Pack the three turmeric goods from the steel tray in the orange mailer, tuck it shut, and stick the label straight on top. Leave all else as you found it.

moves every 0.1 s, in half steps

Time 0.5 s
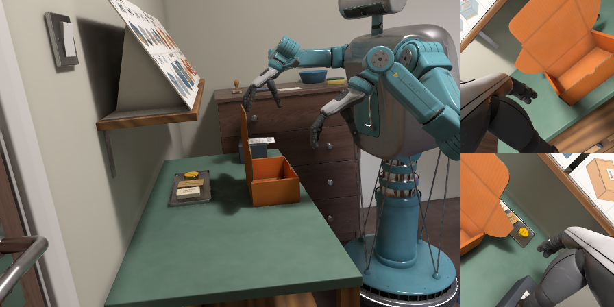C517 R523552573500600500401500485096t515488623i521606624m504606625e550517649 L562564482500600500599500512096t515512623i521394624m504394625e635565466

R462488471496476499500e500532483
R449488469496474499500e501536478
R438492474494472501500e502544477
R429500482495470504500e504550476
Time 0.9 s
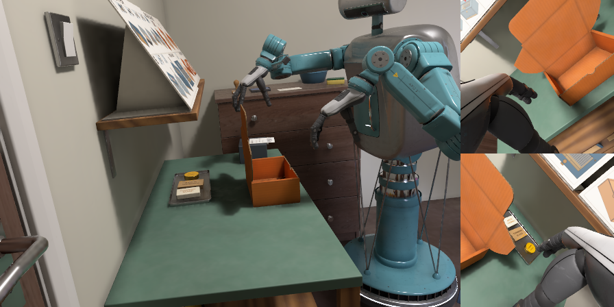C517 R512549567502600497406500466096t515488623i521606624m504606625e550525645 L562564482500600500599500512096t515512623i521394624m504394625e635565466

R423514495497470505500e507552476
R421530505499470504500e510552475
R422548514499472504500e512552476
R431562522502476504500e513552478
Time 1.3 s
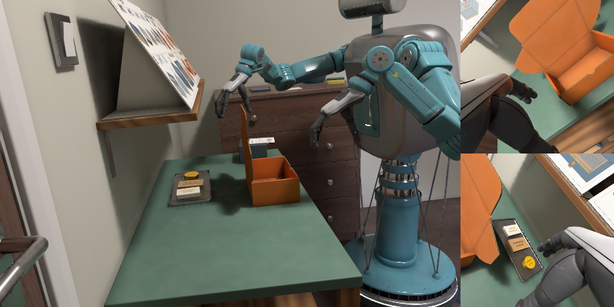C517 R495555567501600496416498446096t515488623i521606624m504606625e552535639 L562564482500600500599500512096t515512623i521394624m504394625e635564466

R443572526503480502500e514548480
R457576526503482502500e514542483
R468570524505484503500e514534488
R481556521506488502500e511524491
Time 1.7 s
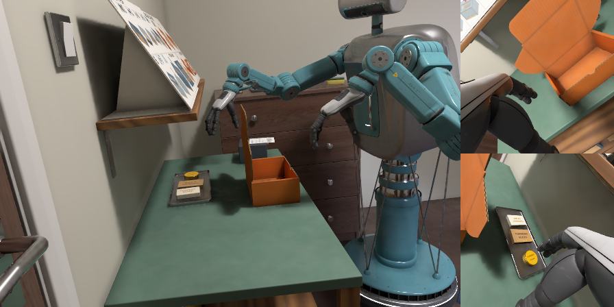C517 R486570573500600498424499435096t515488623i521606624m504606625e555544635 L562563482500600500599500512096t515512623i521394624m504394625e635564466

R489538512503492500500e506516495
R495518504
R499506502
hold
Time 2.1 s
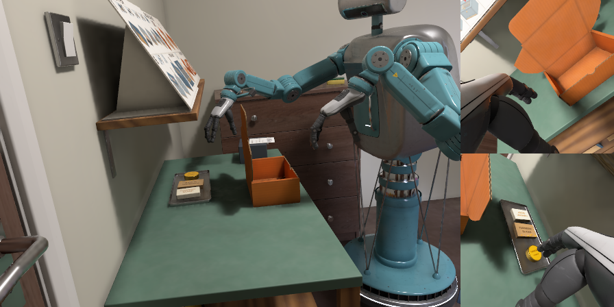C517 R484576574500600500426500432096t515488623i521606624m504606625e555546634 L562564482500600500599500512096t515512623i521394624m504394625e635565466

hold
hold
R500498503
R501498506 B501501501
R503500510500502500500 B502502503
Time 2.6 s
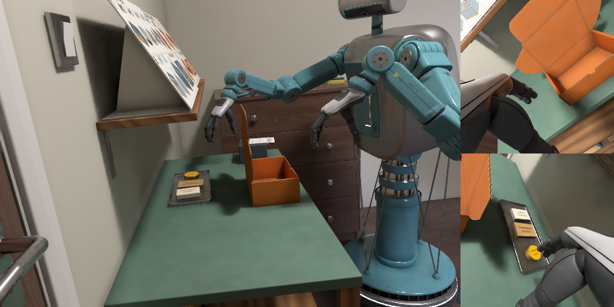C517 R484576575500600500426500432096t515488623i521606624m504606625e555546635 L562563481500600500599500512096t515512623i521394624m504394625e635565465

R505502513 B504502504
R509500519500502500500 B505502505
R509500526500502500500 B505503506
R512500528500504500500 B506504507
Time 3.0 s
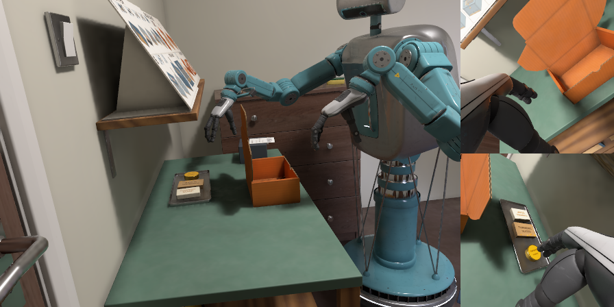C517 R484576575500600500426500432096t515488623i521606624m504606625e553549636 L562564478500600500599500513096t515512623i521394624m504394625e635565464

R512500531 B508505508
R513502537501504498500 B509506509
R515502541501504498500 B509506510
R517500543500504500500 B510506512
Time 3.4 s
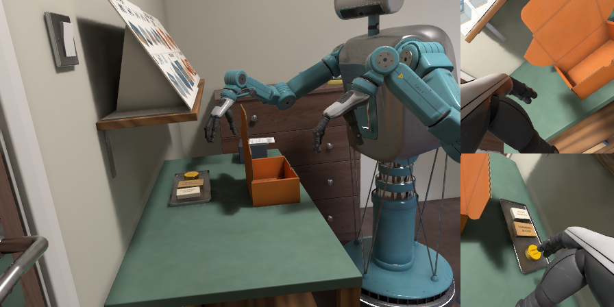C517 R484576575500600500426500432096t515488623i521606624m504606625e550554637 L562564472500600500599500516096t515512623i521394624m504394625e635565460

R517500546500504500500 B510507512
R519500548500506500500 B511508513
R521500550500506500500 B512508513
R521500553501506498500 B513508514
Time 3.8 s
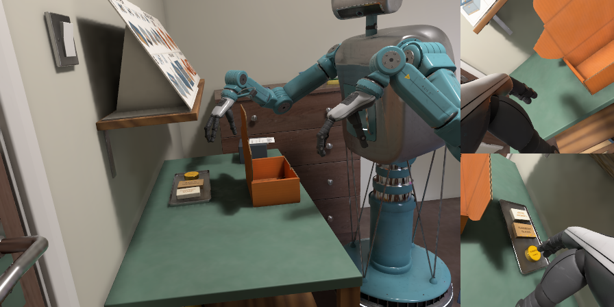C517 R484576575499600500426499433096t515488623i521606624m504606625e546558639 L562564464500600500598500520096t515512623i521394624m504394625e636565456

R521502556501506498500 B513508514
R520500557500506500500 B513508515
R522500559500506500500 B513509515
R523500558501506499500 B513509515
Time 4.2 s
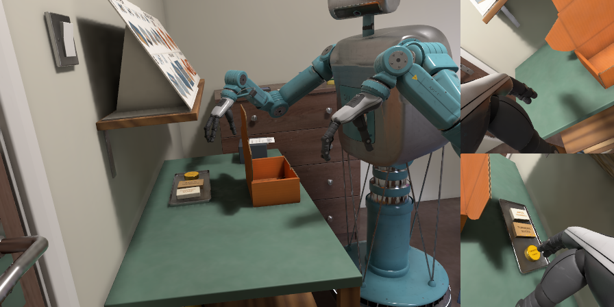C517 R484576575499600500426499432096t515488623i521606624m504606625e542562640 L562564456500600500597500525096t515512623i521394624m504394625e637565451

R524500557500506497500 B514509515
R523500560500506497500 B514509516
R521502559500506500500 B514509516
R523500556500506500500 B513508515
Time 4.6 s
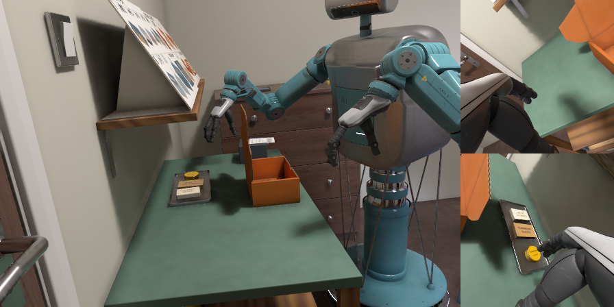C517 R484576574499600499426499432096t515488623i521606624m504606625e538564641 L563564446500600500595500530096t515512623i521394624m504394625e638565445

R522500557501506499500 B513508514
R522500557501506499500 B513508514
R520500553500506500500 B512508514
R519500550500506500500 B511508513
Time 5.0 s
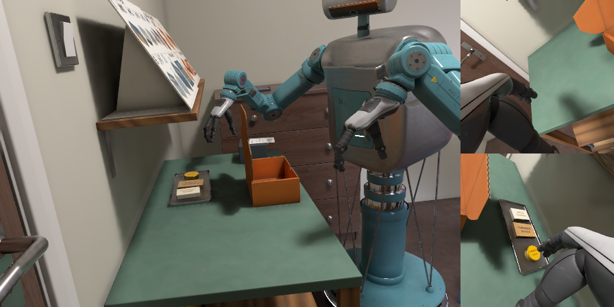C517 R484576575499600500426499432096t515488623i521606624m504606625e536565642 L564564438500600500594500534096t515512623i521394624m504394625e639565440

R519500548 B511508513
R517500544501504499500 B511507512
R515500542502506499500 B510506511
R514500541 B509505510
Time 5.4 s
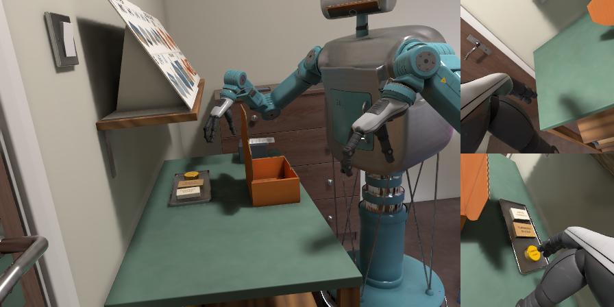C517 R483576574500600500426500432096t515488623i521606624m504606625e535565642 L566564431500600500593500537096t515512623i521394624m504394625e640565436

R514500535500504500500 B508505509
R511500530 B507505508
R510500525500502500500 B506504507
R509500521499502498500 B505503506
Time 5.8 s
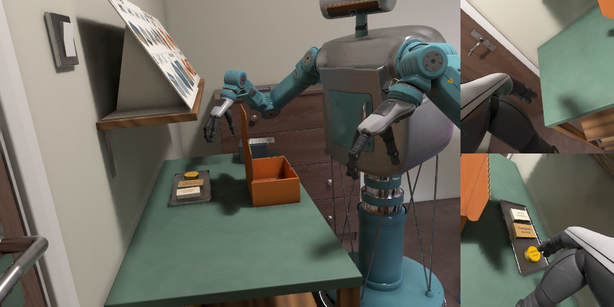C517 R483576574500600500427500432096t515488623i521606624m504606625e535564643 L567564427500600500592500540096t515512623i521394624m504394625e641565433

R506502518 B504503504
R504500515500502500500 B503502503
R505500509
B501500501
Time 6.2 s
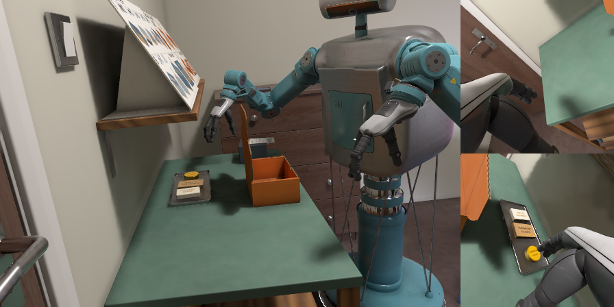C517 R484576575500600500426500432096t515488623i521606624m504606625e535563644 L567564426500600500592500540096t515512623i521394624m504394625e642565432

hold
hold
hold
hold
E494500
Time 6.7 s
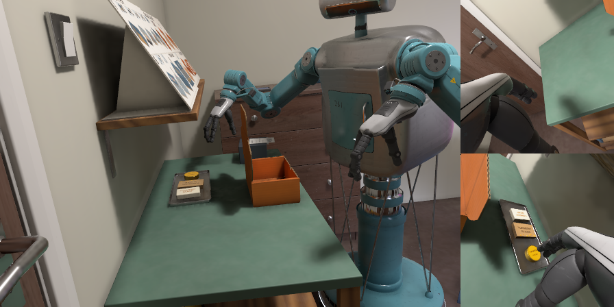C517 R483576574500600500426500432096t515488623i521606624m504606625e535563644 L567564426500600500592500540096t515512623i521394624m504394625e642565432

E473498
E441496
E411494
E395493
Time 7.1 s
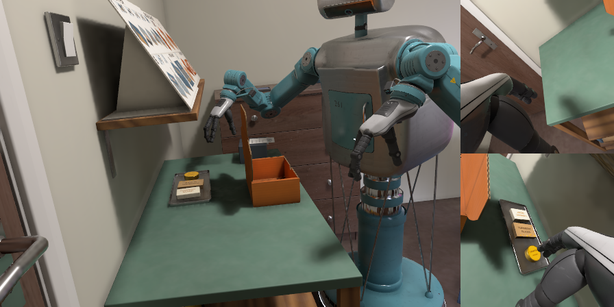C517 R483576574500600500426500432096t515488623i521606624m504606625e535563644 L567564426500600500592500540096t515512623i521394624m504394625e642565432

E398493
E422494
E455496
hold
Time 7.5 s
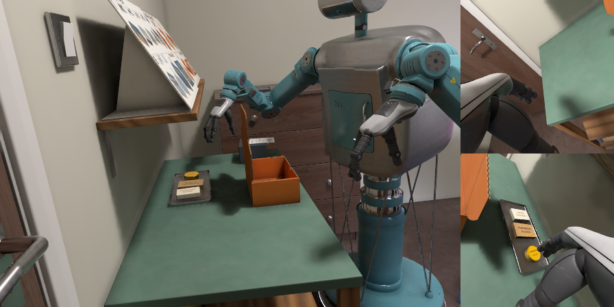C517 R483576574500600500426500432096t515488623i521606624m504606625e535563644 L567564426500600500592500540096t515512623i521394624m504394625e642565432

hold
hold
hold
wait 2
R494504492499496502500
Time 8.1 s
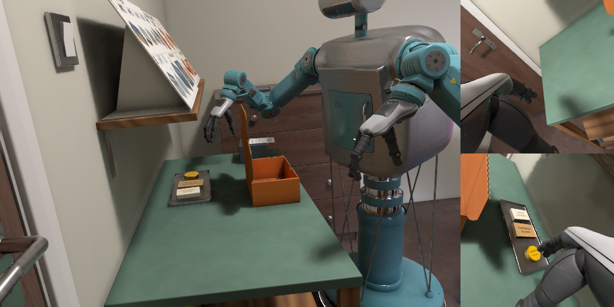C517 R483576574500600500427500432096t515488623i521606624m504606625e535563644 L567564426500600500592500540096t515512623i521394624m504394625e642565432

R488510484498490506500t500502501i500498501m500497500
R482516471496482507500t500508501i500492501m500492500
R475522461493476508500t500511501i500489501m500488500
R471526453493472510500t500512500i500487500m500488500
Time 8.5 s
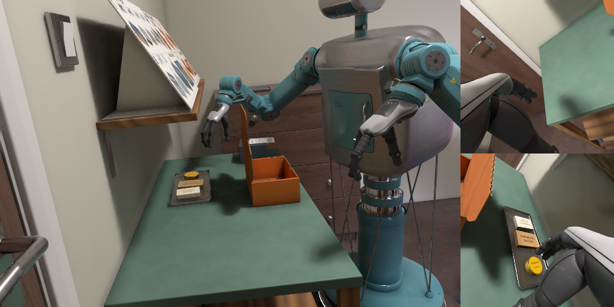C517 R478580567495600496438493422084t515497624i521596626m504597625e534565641 L567564426500600500592500540096t515512623i521394624m504394625e642565432

R469528451494470513500t500512500i500489500m500488500
R468526450493470515500t500505500i500497500m500498500
R465526451491470514500t500519500i500489500m500493500
R465526451492470512500t500503500i500498500m500497500
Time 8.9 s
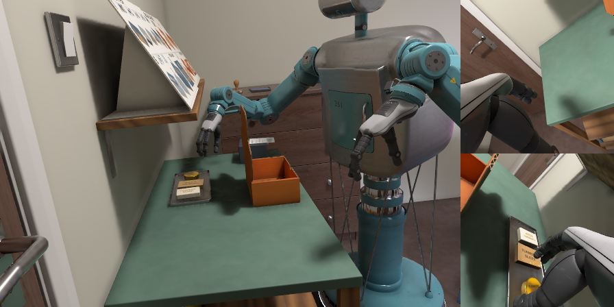C517 R471586556487598489458484411061t515511625i521585626m504589625e531568634 L567564426500600500592500540096t515512623i521394624m504394625e642565432

R466526449492470512500t500514500i500491500m500494500
R466526449492470512500t500494500i500503500m500499500
R465524451494470513500
R463520451494470511500
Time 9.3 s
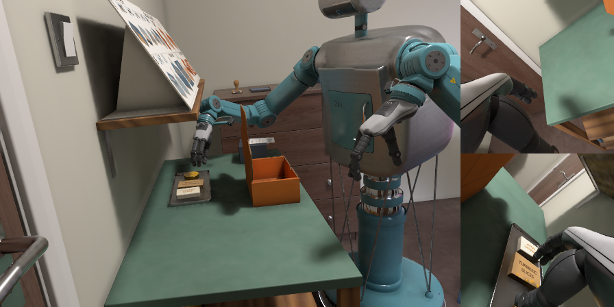C517 R463591545482596481481477405061t515509625i521586626m504586625e526569624 L567564426500600500592500540096t515512623i521394624m504394625e642565432

R461518450494470511500
R462518454496470511500
R467516458497472510500
R475510467498480508500
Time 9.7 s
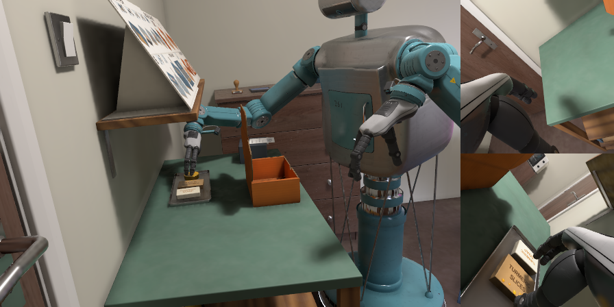C517 R455594535481595473503474404064t515508625i521586626m504586625e520565611 L567564426500600500591500540096t515512623i521394624m504394625e642565432

R481506479498488506500
R490504491499494502500
hold
hold
hold
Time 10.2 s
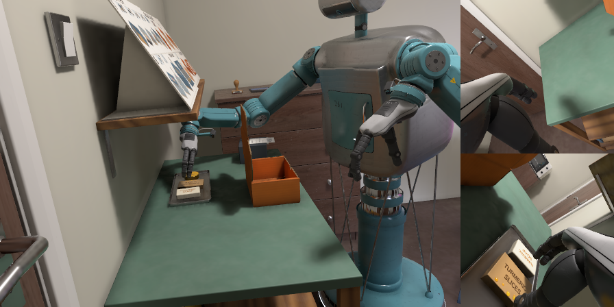C517 R453595533481594472507473404064t515508625i521586626m504586625e518563606 L567564426500600500592500540096t515512623i521394624m504394625e642565432

R500504500506502500500
R498510499512502502500
R499518497520504502500
R501524498525506500500
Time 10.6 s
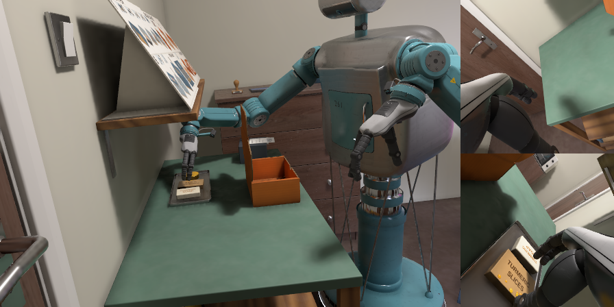C517 R453597533480596481506482402064t515508625i521586626m504586625e517562605 L567564426500600500592500540096t515512623i521394624m504394625e642565432

R501524498527506500500
R499522497525506501500
R499522497516504501500
R501520498508502500500
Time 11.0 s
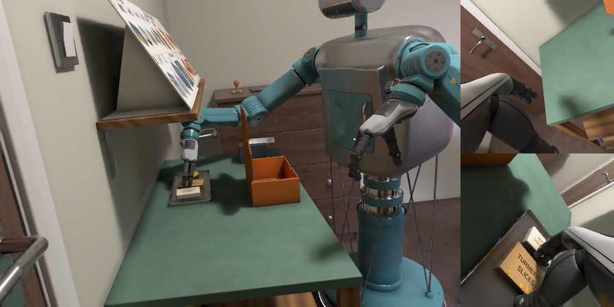C517 R453602534479598498502498400064t515508625i521586626m504586625e515560602 L567564425500600500592500540096t515512623i521394624m504394625e642565432

R501512498
hold
R500502500
Rt500502500i500498500m500497500
Rt500505500i500496500m500495500
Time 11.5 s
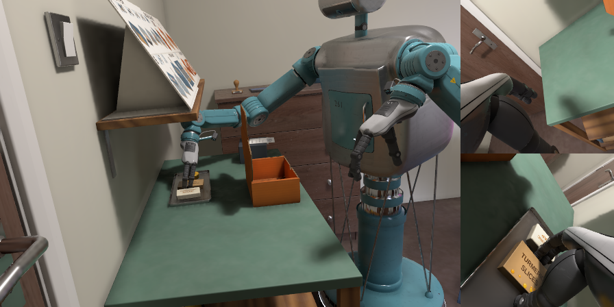C517 R453604533479598499501499400062t515508625i521586626m504585625e516561601 L567564426500600500592500540096t515512623i521394624m504394625e642565432

hold
Rt500504500i500495500m500495500
Rt500504500m500495500
Rt500504500i500495500m500495500
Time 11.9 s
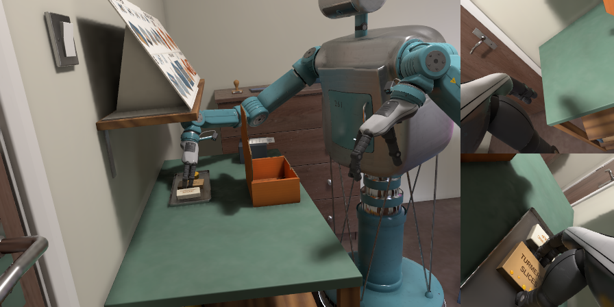C517 R453604533479598499501499400054t515512625i521582626m504580626e516561601 L567564425500600500592500540096t515512623i521394624m504394625e642565432

Rt500499500i500495500m500501500
Ri500495500m500501500
Ri500495500
Rt500504500i500498500m500498500
Rt501512499i500494499m500495499
Rt501519497i500490498m500493498
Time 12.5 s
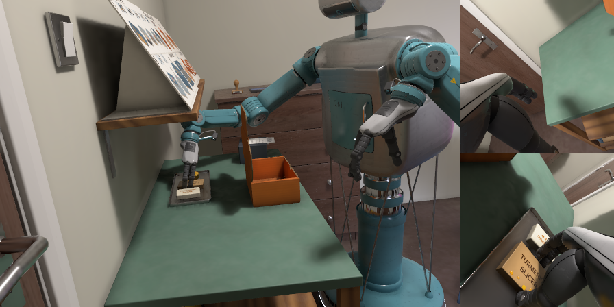C517 R453604533479598499501499400051t515513625i521579625m504579625e516561601 L567564426500600500592500540096t515512623i521394624m504394625e642565432

R500500500t501519497i500488498
R500492500t501519497i500487498m500492498
R500482500m500492499
R500478500496498499500
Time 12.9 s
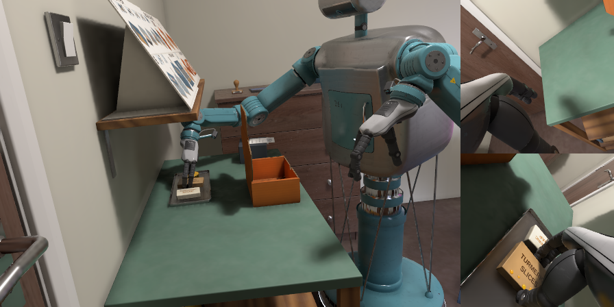C517 R453602534479598499501499400049t516514624i521578625m504578625e515560602 L567564426500600500592500540096t515512623i521394624m504394625e642565432

R499482502492498500500
R499484504485496502500
R499482504477494499500
R499482504475494499500
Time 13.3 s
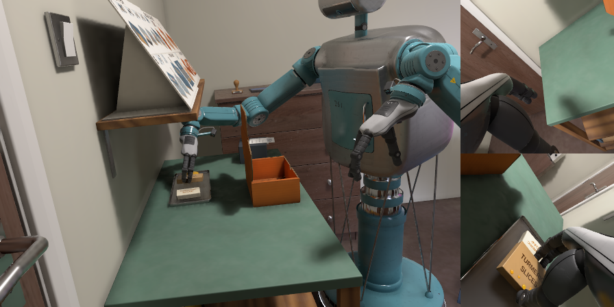C517 R453598534480597486505486401049t516514624i521578625m504578625e516561604 L567564426500600500592500540096t515512623i521394624m504394625e642565432

R499482504475496499500
R501486503479496500500
R499490502485498500500
R499496502494498500500
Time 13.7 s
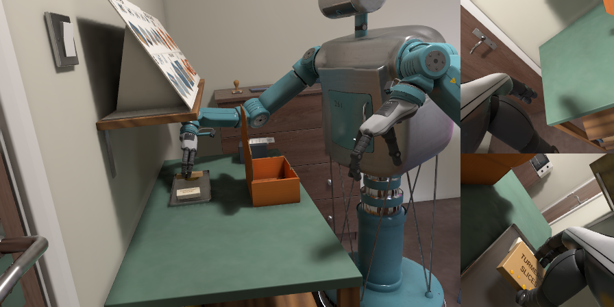C517 R453595534480594473507473404049t516514624i521578625m504578625e518563606 L567564426500600500592500540096t515512623i521394624m504394625e642565432

hold
hold
R512496510501500498500
R526494525
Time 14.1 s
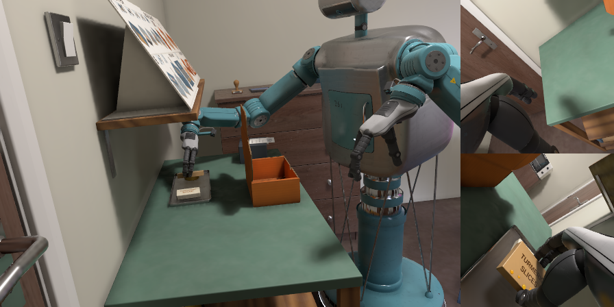C517 R455594535481594473507474404049t516514624i521578625m504578625e518564608 L567564425500600500592500540096t515512623i521394624m504394625e642565432

R542490545501498496500
R557486560504496495500
R566484569504496493500
R570484572504496493500
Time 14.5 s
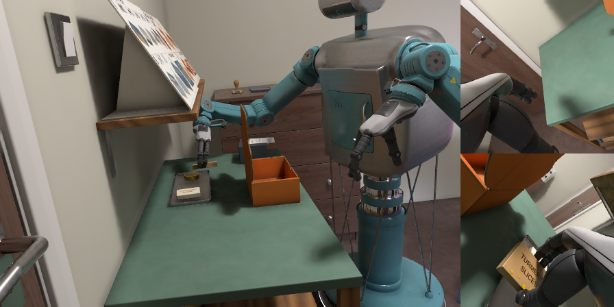C517 R467592548484595474508476403049t516514624i521578625m504578625e524567622 L567564426500600500592500540096t515512623i521394624m504394625e642565432

R572484571504496493500
R575482570504496493500
R578482566505496491500
R579482561507496492500t500519497
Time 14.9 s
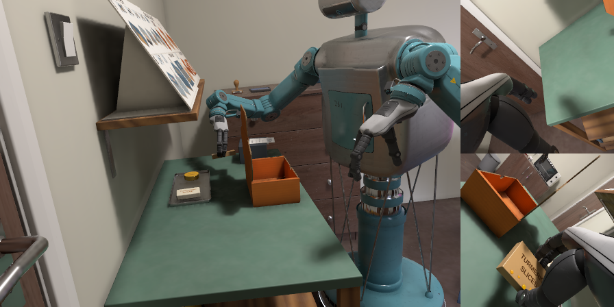C517 R484588563489597478510479403049t516514624i521578625m504578625e533566640 L567564426500600500592500540096t515512623i521394624m504394625e642565432

R584480554509498492500
R589480543509498490500
R593480519511498491500
R593478492513498492500
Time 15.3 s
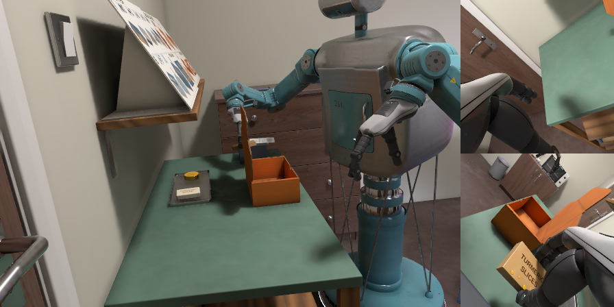C517 R503583569495599485510486402049t515514624i521578625m504578625e542560653 L567564426500600500592500540096t515512623i521394624m504394625e642565432

R579480456515502492500
R561482427514504494500
R542482408513506498500
R527484400512510502500e439540388
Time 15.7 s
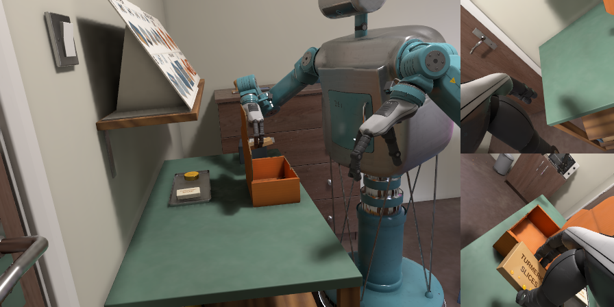C517 R515580554497600496506496400049t515514624i521578625m504578625e534562644 L567564426500600500591500540096t515512623i521394624m504394625e642565432

R518488397509512505500
R514492395506514508500
R510498396503514511500
R510504396502516513500
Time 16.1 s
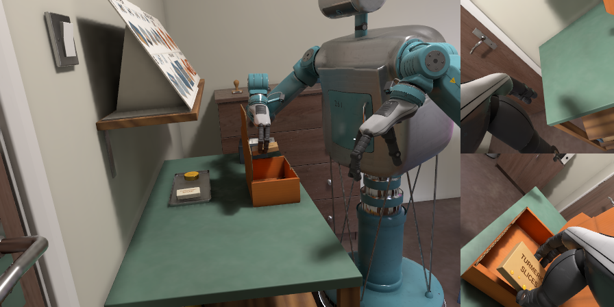C517 R518579531490599502495501400049t515514624i521578625m504578625e524568618 L567564426500600500591500540096t515512623i521394624m504394625e642564432

R510510401502516515500
R509514411499516516500
R507512431498512512500
R504510453498508508500
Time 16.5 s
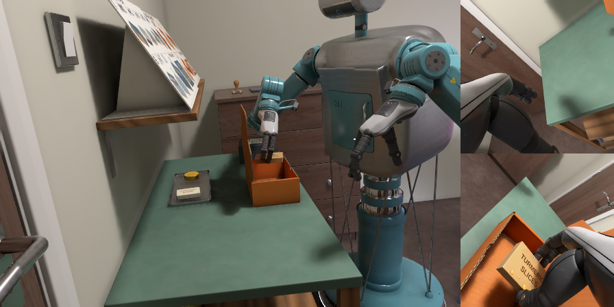C517 R519581514481598504485501401049t515514624i521578625m504578625e523570598 L567564425500600500591500540096t515512623i521394624m504394625e642564432

R503506478
hold
R500502500497500501500
hold
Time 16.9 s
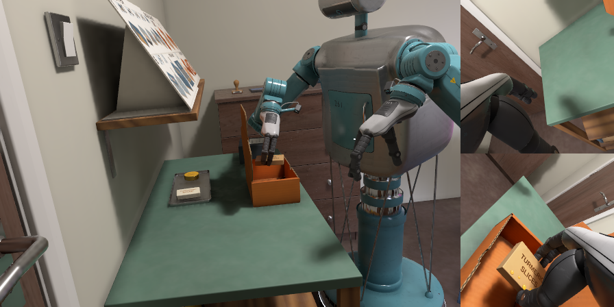C517 R519582512479598503484500401049t515514624i521578625m504578625e523570596 L567564426500600500592500540096t515512623i521394624m504394625e642565432

hold
R497514501
R496532501
R494552500
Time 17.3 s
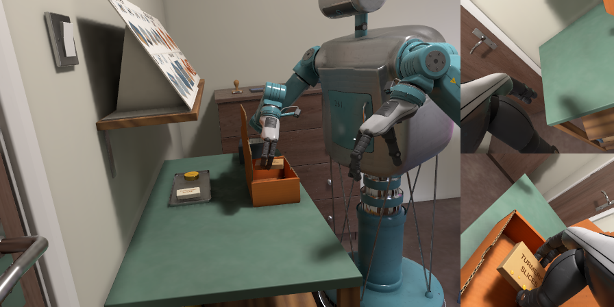C517 R518586512479598503484499401049t515514624i521578625m504578625e525572598 L567564426500600500592500540096t515512623i521394624m504394625e642565432

R496564501
R497566501
R500558500
R505554506
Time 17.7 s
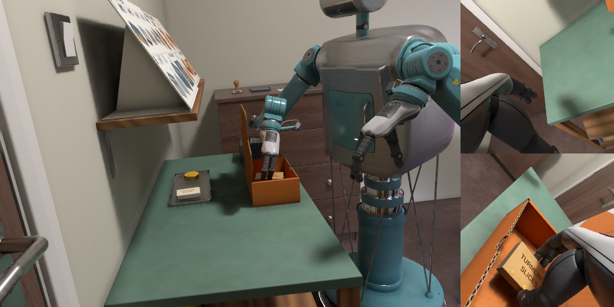C517 R518595511479598503484499401049t515514624i521578625m504578625e528575601 L567564425500600500591500540096t515512623i521394624m504394625e642564432

R494492505497500501500 L498494508
R497496503
hold
hold
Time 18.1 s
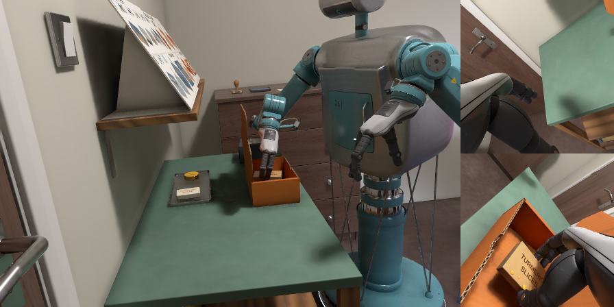C517 R517594511478597502484498401049t515514624i521578625m504578625e527575601 L567564425500600500592500540096t515512623i521394624m504394625e642564432

hold
R499500502500500500500e495494503
Re488488505
hold
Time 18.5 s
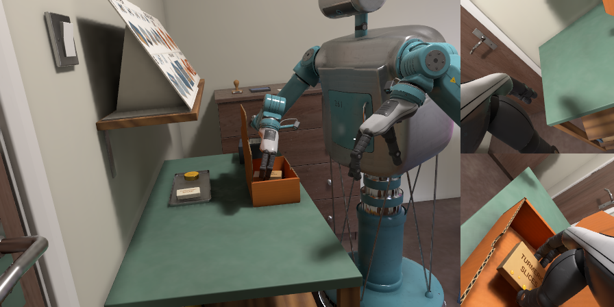C517 R516594512477597502483498401049t515514624i521578625m504578625e526573602 L567563426500600500592500540096t515512623i521394624m504394625e642564432

Re488488505
hold
hold
hold
hold
